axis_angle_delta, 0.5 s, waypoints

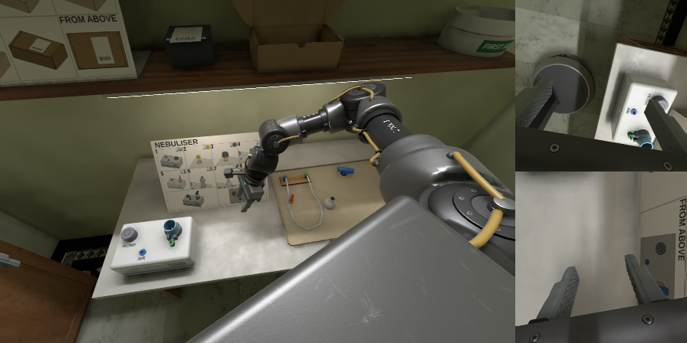R 473 -185 125, 8 37 -93, 98 -19 0, 56. L 418 354 322, 0 -1 -100, 91 -43 0, 110. Base. Head -31 50. Camera 117 -40 750, 55 -33 -77, -51 -86 0

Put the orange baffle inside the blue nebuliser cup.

right position: -3.9 -20.6 -2.4; rotation: 0.56 -0.21 -0.80 25.4
left position: 0.0 0.0 0.0; rotation: 0.86 -0.51 0.06 0.1
base: 0.0 0.0 0.0
